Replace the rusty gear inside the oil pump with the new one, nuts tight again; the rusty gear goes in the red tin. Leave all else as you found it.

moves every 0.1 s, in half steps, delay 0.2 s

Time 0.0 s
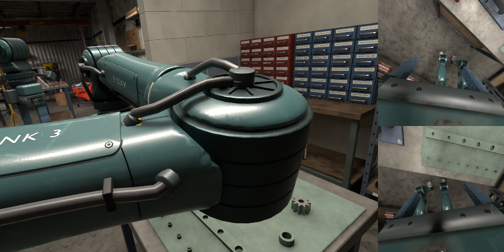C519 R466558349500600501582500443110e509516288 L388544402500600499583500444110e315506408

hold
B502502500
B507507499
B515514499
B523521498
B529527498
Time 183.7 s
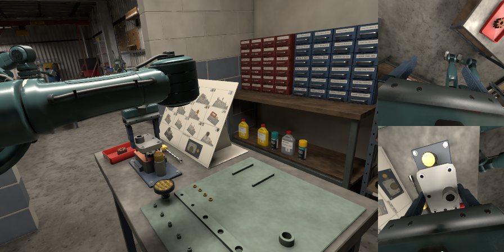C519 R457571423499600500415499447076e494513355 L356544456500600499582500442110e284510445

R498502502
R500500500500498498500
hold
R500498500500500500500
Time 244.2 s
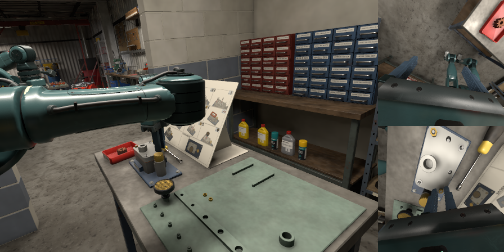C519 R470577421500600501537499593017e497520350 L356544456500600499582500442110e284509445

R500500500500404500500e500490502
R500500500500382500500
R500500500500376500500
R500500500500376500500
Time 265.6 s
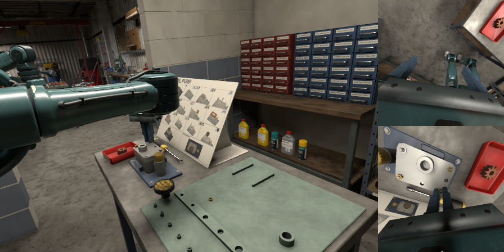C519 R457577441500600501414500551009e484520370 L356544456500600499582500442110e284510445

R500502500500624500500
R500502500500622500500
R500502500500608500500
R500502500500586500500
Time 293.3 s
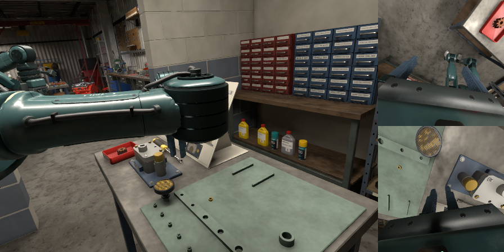C519 R488575398500600501405500533022e503519326 L356544456500600499582500442110e285511445

R562538415500416500500
R556538423500424500500e488496424
R548536433500434500500
R533530455500456498500
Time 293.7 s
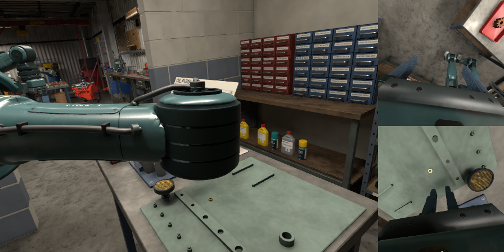C519 R501583380500600501404500473022e503521307 L356544456500600499582500442110e285511445

R517522476500476498500
R506512492
hold
hold
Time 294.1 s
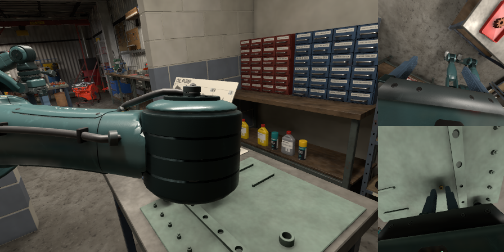C519 R507589372500600501415501447022e501520297 L356544456500600499582500442110e284510445

hold
R500504502
R498512502
R498522502
R498524504
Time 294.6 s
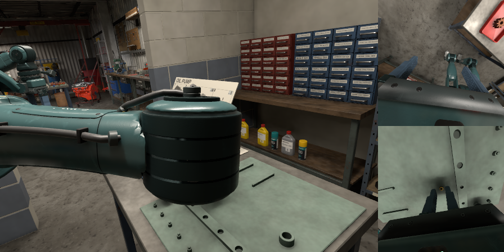C519 R507590372501600501415501447022e501520297 L356544456500600499582500442110e284510445

R500518502500500502500
R500512500
R500506500
hold
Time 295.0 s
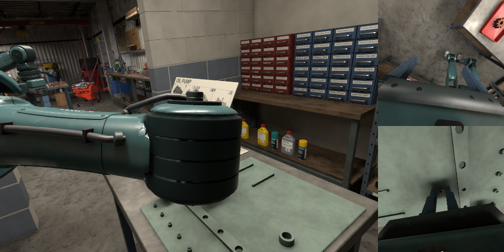C519 R507594372500600501415500447022e501522299 L356544456500600499582500442110e284510445

R500500500500500500478
hold
hold
hold
hold
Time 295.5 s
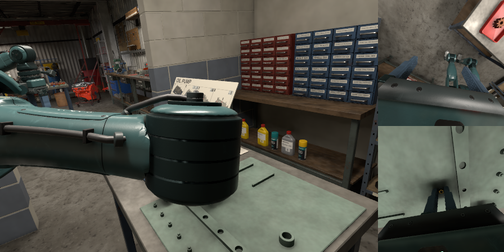C519 R507594372500600501415500447012e501522299 L356544456500600499582500442110e284510445

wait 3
R500490500
R496478504500494500500
R484464514500474500500
R469456527500450500500
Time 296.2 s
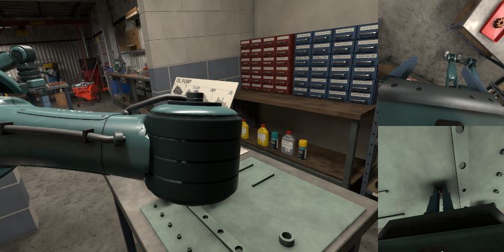C519 R507594372500600501415500447009e501522299 L356544456500600499582500442110e284510445

R451454543500420500500
R437456555500396500500e511492556
R429458564500384500500e512488568
R429460564500382500500e508490576
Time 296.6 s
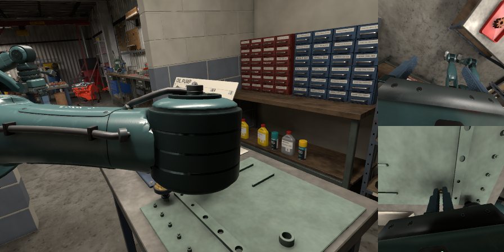C519 R501585378500600501438500421009e502520302 L356544456500600499582500442110e284510445

R429462562500382500500e506486574
R429462562500382500500e500488582
R427466564500380500500e496492584
R428470566500382500500e492490584
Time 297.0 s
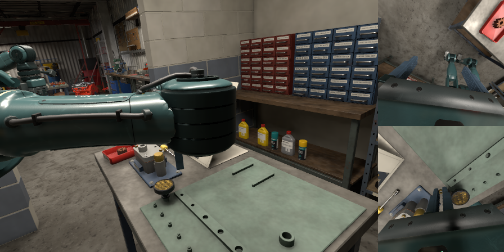C519 R486577391500600500518500402009e503518317 L356544456500600499582500442110e284510445

R428480566500382500500e486488588
R426488566500384500500
R431498560500394500500
R445504549502414502500
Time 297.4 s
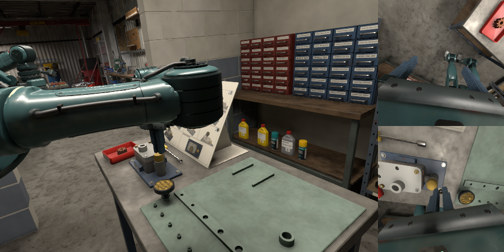C519 R470570404500600500587500450009e502516336 L356544456500600499582500442110e284510445

R467510531502444502500
R484512514500474500500
R494510504500492500500
hold
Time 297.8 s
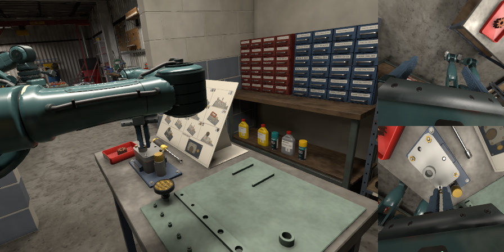C519 R458571414500600500599500510009e497516349 L356544456500600499582500442110e285510445

hold
hold
R502504498
R502508496
